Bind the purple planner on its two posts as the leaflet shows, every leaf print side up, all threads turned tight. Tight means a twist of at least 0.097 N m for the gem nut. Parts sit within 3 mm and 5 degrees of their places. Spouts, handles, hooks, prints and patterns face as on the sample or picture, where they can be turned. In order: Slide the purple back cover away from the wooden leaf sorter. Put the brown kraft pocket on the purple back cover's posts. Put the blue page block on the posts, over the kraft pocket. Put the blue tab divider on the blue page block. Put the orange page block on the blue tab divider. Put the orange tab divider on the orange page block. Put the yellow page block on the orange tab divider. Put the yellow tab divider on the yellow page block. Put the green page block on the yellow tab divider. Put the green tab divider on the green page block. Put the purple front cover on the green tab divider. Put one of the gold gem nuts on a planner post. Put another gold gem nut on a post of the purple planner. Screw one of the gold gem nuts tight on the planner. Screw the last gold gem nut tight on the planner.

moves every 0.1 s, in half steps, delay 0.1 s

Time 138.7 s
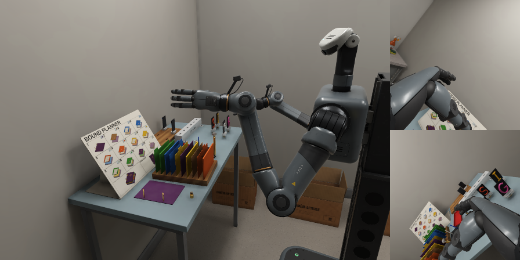C520 R558599603429510430434524571096t517487622i529606624m506607625r482607621e679635588 L487552490436513576576524560096t517513622i529394624m506393625r482393621e562632432

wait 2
Rr501490501
Rr504458495
Rr505437468
Rr504448448
Rr501476454
hold
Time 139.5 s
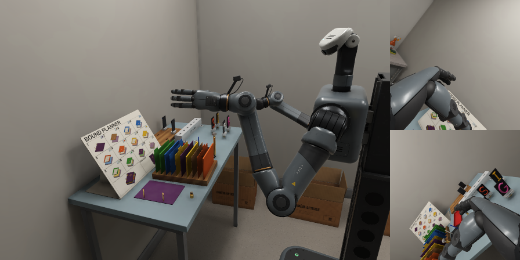C520 R558599603429510430434524571096t517487622i529606624m506607625r487544592e679635588 L487552490436513576576524560096t517513622i529394624m506393625r482393621e562632432

Rr500500493
Rr500501497
R500496500 L500496500
R500486500e500486500 L500486500e500486500
R500472500e500470498 L500472500e502470500
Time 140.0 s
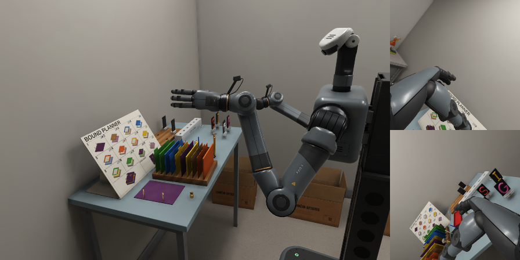C520 R558598603429510430434524571096t517487622i529606624m506607625r487540567e679635588 L487552490436513576576524560096t517513622i529394624m506393625r482393621e562632432

R500458500e500458500 L502458500e500460500
R502448498e500454504 L502448498e494452501
R500446500e499454506 L500446500e492452501
R500454500e500456502 L500454500e496454502
R500460500e500460500 L500460500e500460500
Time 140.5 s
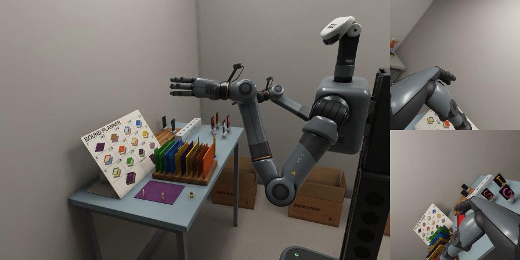C520 R558587603429510430434524571096t517487622i529606624m506607625r487541567e678624589 L487540489436513576576524560096t517513622i529394624m506393625r482393621e561621432

R500460500e500460500 L500460500e500460500
R500458500e500460500 L500460500e500460500
R500460500e500460498 L500462500e502460500
R500460500e500460498 L500460500e502460500
R500458500e500458498 L500458500e500458500
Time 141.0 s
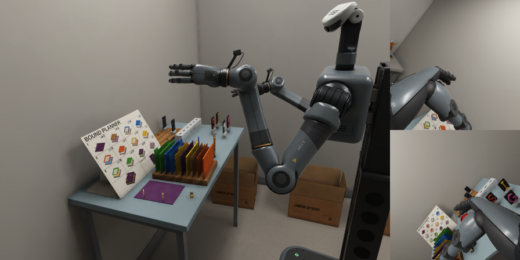C520 R558576603429510430434524571096t517487622i529606624m506607625r487541567e678613589 L487530490436513576576524560096t517513622i529394624m506393625r482393621e561610432

R500460500e500458498 L500458500e500458500
R500462500e502460496 L500462500e504460498
R500472500e503464492 L500472500e512468497
R500486500e503480494 L500486500e510482497
hold
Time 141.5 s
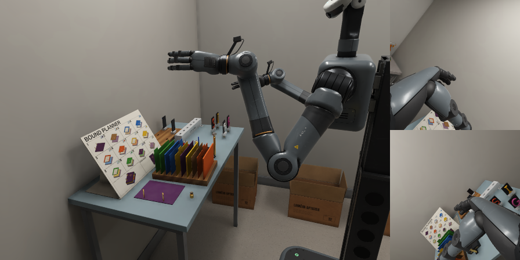C520 R558565603429510430434524571096t517487622i529606624m506607625r487541567e679602589 L487519490436513576576524560096t517513622i529394624m506393625r482393621e562599432

R500500500 L500500500
hold
hold
hold
B500500495
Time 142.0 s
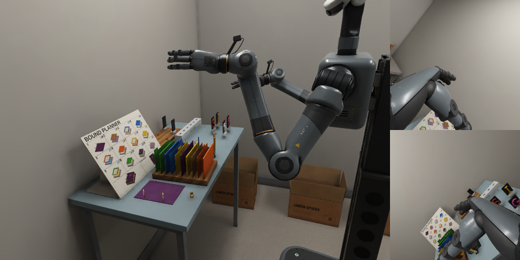C520 R558565603429510430434524571096t517487622i529606624m506607625r487541567e679601588 L487519490436513576576524560096t517513622i529394624m506393625r482393621e562599432

B500500483
B500500466
R504500502 L502500504 B500500451
R506500505 L503498506 B500500439
B500500432
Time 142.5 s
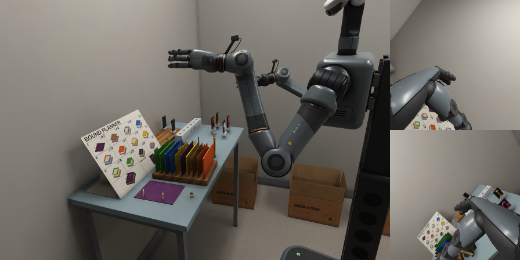C520 R567565610423510437440524577096t517487622i529606624m506607625r487541567e687601585 L487519503443513581581524553096t517513622i529394623m506393625r482393621e557599439

L502498502 B500500429
B500500428
B500500431
B500500437
B500500447
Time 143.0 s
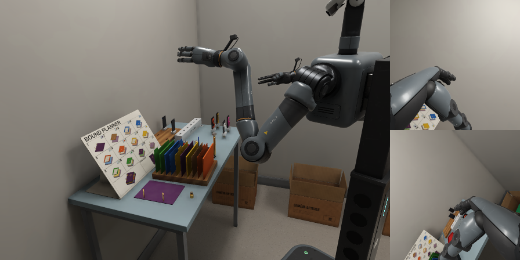C520 R601565626409510459462524589096t517487622i529606624m506607625r487541567e709601572 L496519544466513593592524530096t517513622i529394623m506393625r482393621e546599464

L498500498 B500500461
B500500476
R496500498 L496500496
R494500497 L497500494
hold
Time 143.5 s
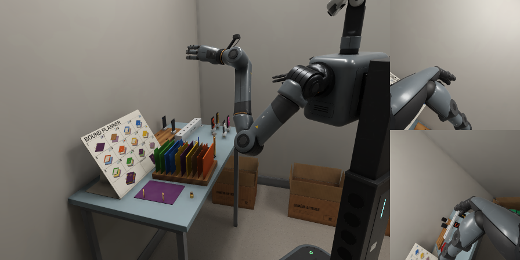C520 R619565631405510471474524594096t517487622i529606624m506607625r487541567e719601563 L504519564478513597595524518096t517513622i529394623m506393625r482393621e544599478

hold
hold
hold
hold
hold
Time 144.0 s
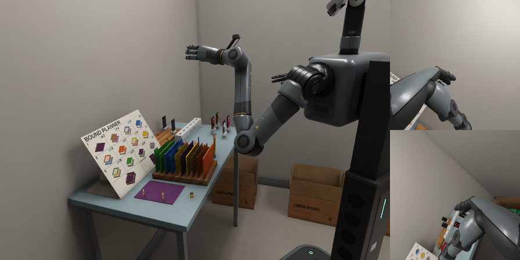C520 R618565631405510470473524593096t517487622i529606624m506607625r487541567e719601563 L503519562478513597595524518096t517513622i529394623m506393625r482393621e544599477

B501500500
B507500500
B518500500
B530500500
B541500500
B551500501
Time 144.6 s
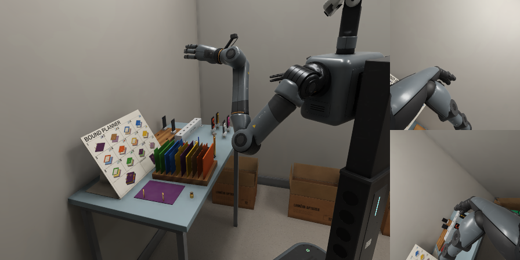C520 R614565636405510470473523594096t517487622i529606624m506607625r487541567e715601569 L500518567478513597595525519096t517513622i529394623m506393625r482393621e540599483

B557500501
B562500501
B565500501
B565500501
B563500501
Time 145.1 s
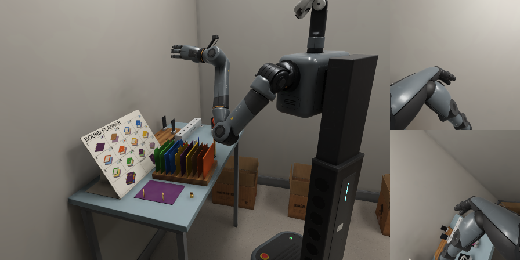C520 R596565663405510470473524593096t517487622i529606624m506607625r487541567e697601595 L482519593478513597595524519096t517513622i529394623m506393625r482393621e523599508

B558500501
B551500501
B541500501
B532500500
B520500500
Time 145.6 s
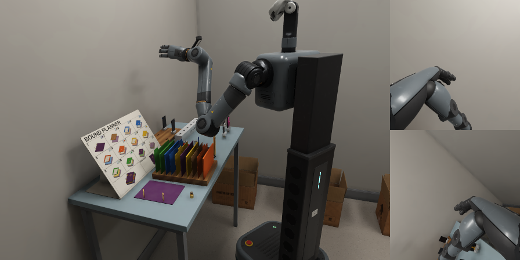C520 R578566688405510470473524593096t517487622i529606623m506607625r487541567e681601620 L465519619477513596595524519096t517513622i529394623m506393625r482393621e506599533

hold
hold
hold
hold
hold
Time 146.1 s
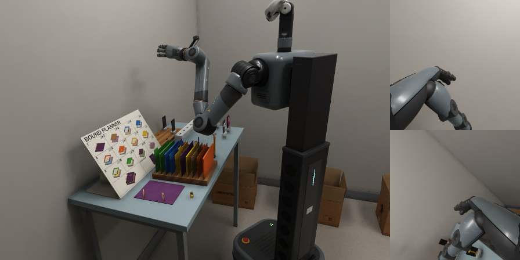C520 R576565691405510470473523593096t517487622i529606623m506607625r487541567e678601624 L463519621477513597595524519096t517513622i529394623m506393625r482393621e503599537

hold
B500500501
B500500506
B500500513
B500500521
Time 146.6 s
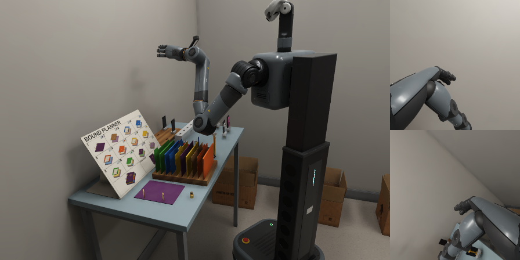C520 R576565691405510469472524593096t517487622i529606623m506607625r487541567e677601624 L462519622477513596595524519096t517513622i529394623m506393625r482393621e503599536

B500500527
R496500500 L496500498 B500500533
B500500538
B501500544
B501500550
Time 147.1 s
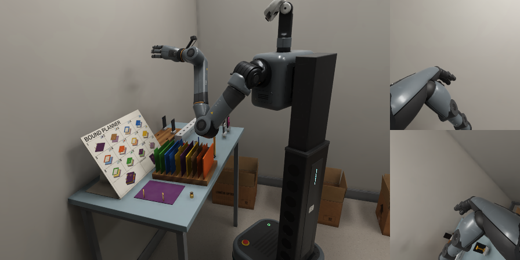C520 R561565687409510460463524590096t517487622i529606623m506607625r487541567e670601632 L456519606467513593592524529096t517513622i529394623m506393625r482393621e506599525

R498500500 B500500556
L498502500 B500500560
B501500564
B501500568
L500500498 B500500573
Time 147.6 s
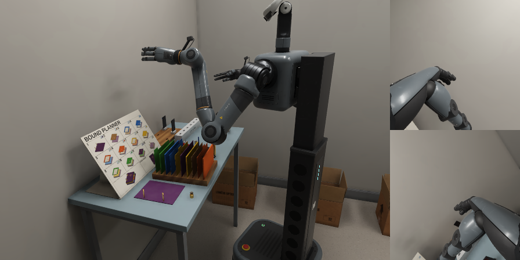C520 R537565677418510443447524581096t517487622i529606623m506607625r487541567e651601643 L448519577450513586585524546096t517513622i529394623m506393625r482393621e514599505

B500500576
R500500498 B501500579
B501500581
B501500584
B500500585
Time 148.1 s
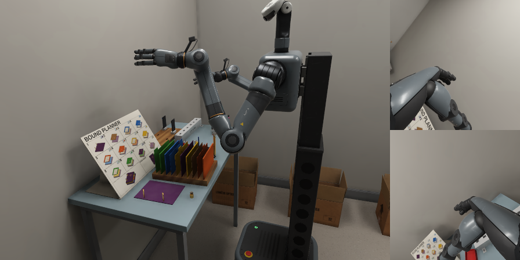C520 R502565649440510421424524561096t517487622i529606623m506607625r487541567e624601653 L449519527426513566567524570096t517513622i529394623m506393625r482393621e531599481

B500500586
R502498498 B501500586
B501500587
B501500586
B501500585
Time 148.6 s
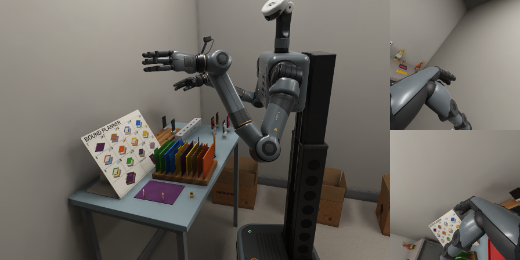C520 R477565612468510406409524534096t517487622i529606623m506607625r487541567e591601653 L465519479409513540542524588096t517513622i529394623m506393625r482393621e558599461

B501500583
B500500580
B500500577
B500500575
B501500572
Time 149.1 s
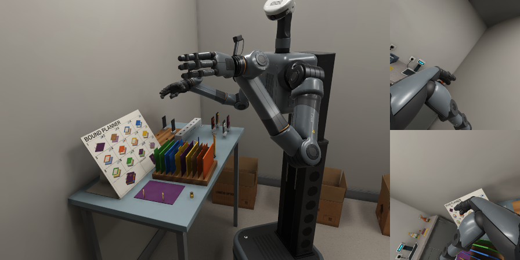C520 R465565570497510401403524505096t517487622i529606623m506607625r487541567e562601644 L494519440401513510513524596096t517513622i529394623m506393625r482393621e588599451

B501500567
B501500562
R500500502 B500500557
L500498502 B500500552
B500500546
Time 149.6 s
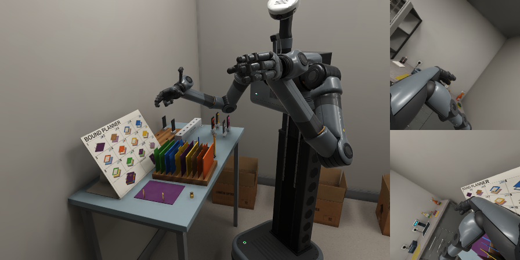C520 R465565535522510403405524481096t517487622i529606623m506607625r487541567e540601631 L525519416402513486489524596096t517513622i529394623m506393625r482393621e613599450

B501500540
L498500502 B501500535
B500500529
R500500502 B500500522
B500500515
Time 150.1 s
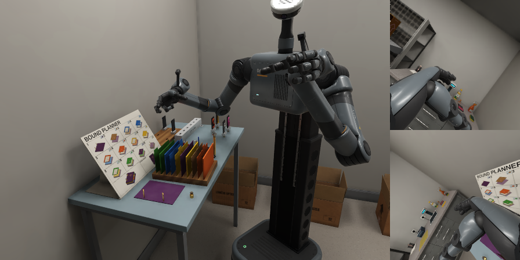C520 R469565514536510407409524467096t517487622i529606623m506607625r487541567e530601620 L546519405405513471475524594096t517513622i529394623m506393625r482393621e628599452

R500500504 L498500502 B500500509
hold
hold
hold
hold
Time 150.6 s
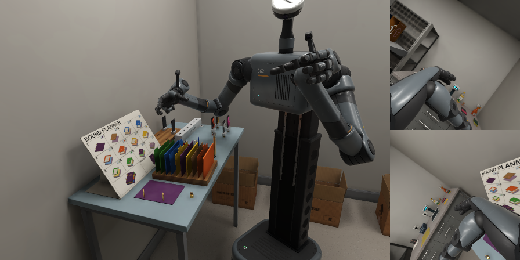C520 R470565511539510408410524464096t517487622i529606623m506607625r487541567e528601618 L550519404406513468472524593096t517513622i529394623m506393625r482393621e631599453

hold
hold
R505500494500498500500
R514500481502494498500
R527500467504490496500
R543500454509486495500
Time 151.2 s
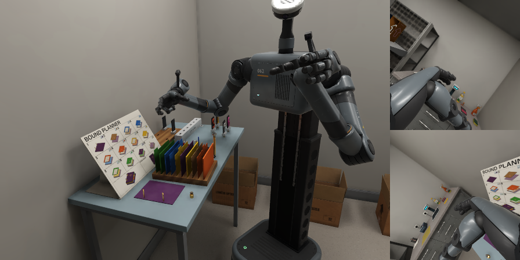C520 R472565509541510409411524463096t517487622i529606623m506607625r487541567e527601618 L550519404406513468472524593096t517513622i529394623m506393625r482393621e631599453

R556502443513484493500
R569506436517480494500
R579512433521478492500e446474479
R587520434525478492500e438466476
R590532441531480495500e436460474
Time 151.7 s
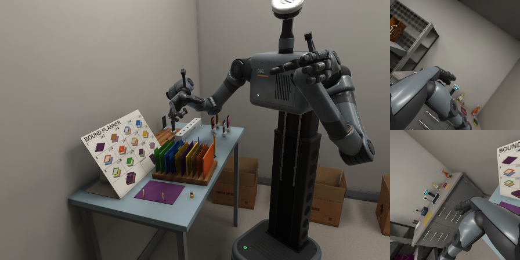C520 R488567494556518419419535452096t517487622i529606623m506607625r487541567e516597613 L550519404406513468472524593096t517513622i529394623m506393625r482393621e631599453

R591542451536484498500e435454471
R588554465540488500500e433444471
R576564479544494504500e435436471
R563570494547500509500e437428468
R549572509549502513500e441422466
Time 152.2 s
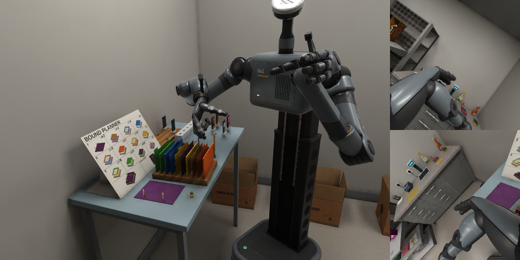C520 R512581482565541437426553458096t517487622i529606623m506607625r487541567e498584605 L550519404406513468472524593096t517513622i529394623m506393625r482393621e631599453

R534568521547504517500e447418465
R521558530544504520500e451414463
R510546537540504522500e462418460
R500538542538504526500e467418465
R489528547537504528500e476420461
